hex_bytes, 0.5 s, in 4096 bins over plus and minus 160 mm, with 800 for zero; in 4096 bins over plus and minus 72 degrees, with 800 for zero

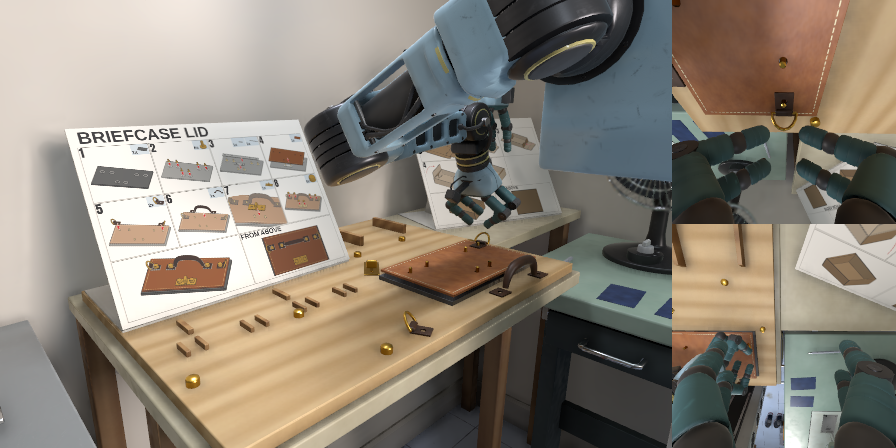R 319 96 994, -1 100 -1, 74 1 67, 112, tips 19 -66 131, 19 66 131, -19 66 131, -19 -66 131. L 295 237 885, 30 92 25, -66 1 75, 24, tips 19 20 109, 19 -20 109, -19 -20 109, -19 20 109. Base. Camera 314, 0 26 97, 100 1 0

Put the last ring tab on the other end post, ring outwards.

7FF80480A8008008000008008008008008008008008008008008008008037FE80B800800800C88800800800800800800800800800800800800800800800
